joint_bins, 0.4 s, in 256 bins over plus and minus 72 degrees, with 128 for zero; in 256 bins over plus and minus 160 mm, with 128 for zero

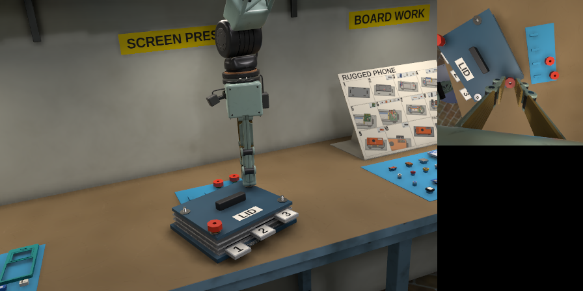R joints 84 35 105 0 40 -66, 102 -741 894, -1 0 -100, -31 -95 0, 29. Torso joints 27. Base. Camera 442 106 1277, -29 -91 -31, -94 33 -9

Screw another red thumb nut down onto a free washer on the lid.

128 128 128 128 128 190 38 128 128 128 128
